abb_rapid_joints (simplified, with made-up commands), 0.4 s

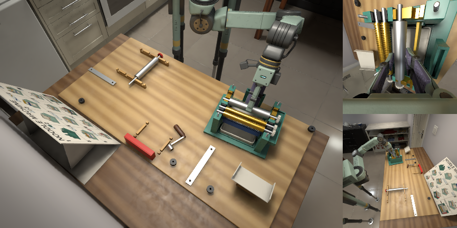R joints -85 94 62 109 80 87 85, 699 192 135, 44 -17 -88, -82 33 -47, 27. Torso joints 587. Base. Camera 1196 -11 795, -54 -9 -83, -12 99 -3
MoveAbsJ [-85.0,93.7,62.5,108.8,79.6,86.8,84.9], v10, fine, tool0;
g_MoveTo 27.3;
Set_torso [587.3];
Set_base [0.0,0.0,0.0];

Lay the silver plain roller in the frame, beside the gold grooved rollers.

MoveAbsJ [-84.9,93.5,62.6,108.7,79.6,86.8,85.0], v10, fine, tool0;
g_MoveTo 37.5;
Set_base [-0.1,0.1,0.0];
